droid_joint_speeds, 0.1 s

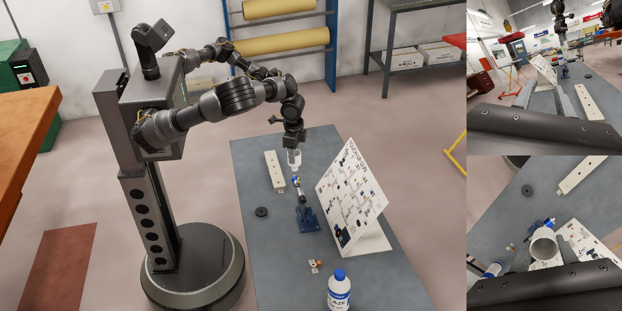R joints 122 20 -127 97 -62 28 4, 553 -202 1019, -1 1 -100, 35 94 1, 48. L joints 69 61 -108 81 32 54 -125, 570 308 968, 27 -96 1, -85 -24 -47, 41. Torso joints 715. Base. Camera 482 -1408 1967, -10 79 -61, 99 3 -12

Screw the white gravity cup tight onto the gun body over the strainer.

[-0.15, 0.14, 0.10, -0.16, -0.17, -0.07, -0.59, 0.61, 0.00, 0.01, 0.00, 0.01, 0.00, 0.00, 0.00, 0.63, -0.003, 0.000, 0.000, 0.00]
